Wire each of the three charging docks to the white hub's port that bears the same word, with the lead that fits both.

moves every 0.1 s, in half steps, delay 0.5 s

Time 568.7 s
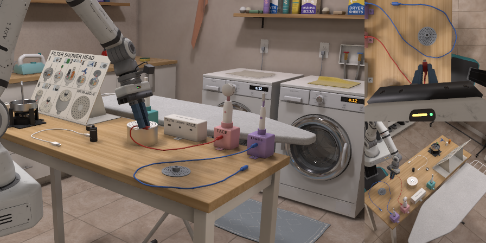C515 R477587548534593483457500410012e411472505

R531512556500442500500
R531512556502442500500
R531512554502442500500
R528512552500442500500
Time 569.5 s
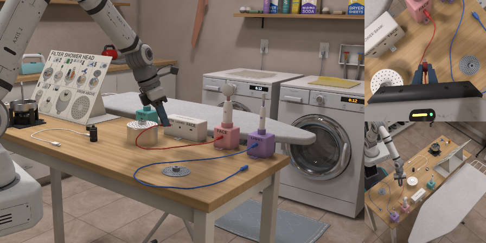C515 R492592572534593515541500409012e422479512

R531542546500488500500
R526538536
R518524524
R510510513
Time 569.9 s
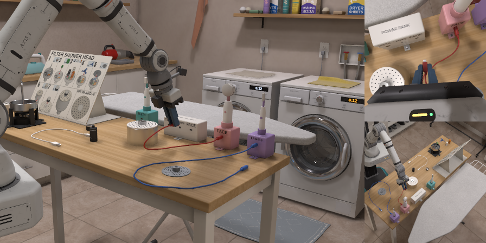C515 R499595583526593527573500432012e431485517

R505504509
hold
hold
hold
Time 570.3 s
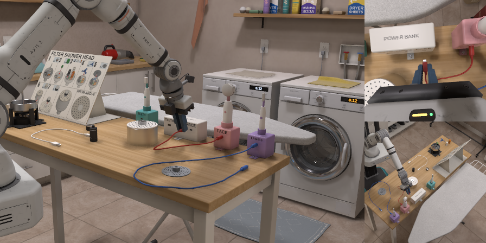C515 R505603592523593529580500439012e437493524

hold
hold
R505498505
R510498511502500500500
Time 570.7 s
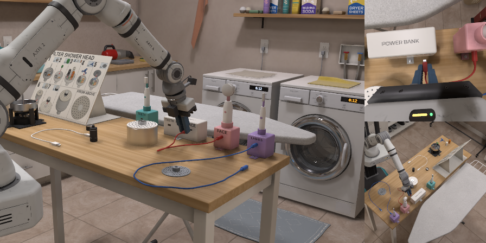C515 R506604594523593530580499439012e438494525

R510498513
R510498511
R508498511
R510498513
R513498516
R515498520
